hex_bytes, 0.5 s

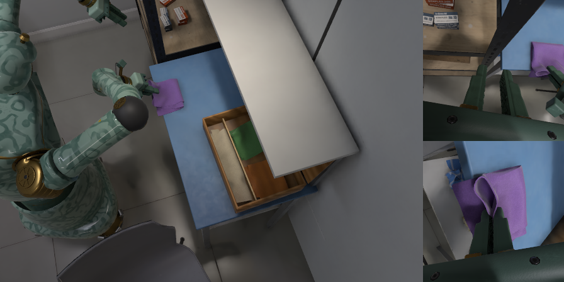R -212 1115 678, 66 71 25, 66 -71 25, 3. L -309 942 863, 60 80 3, 12 -5 -99, 19. Base. Camera 1144, 0 92 40, 100 0 0

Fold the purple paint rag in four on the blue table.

80380880280B7FF801D5B800800800800800800D3B800800800
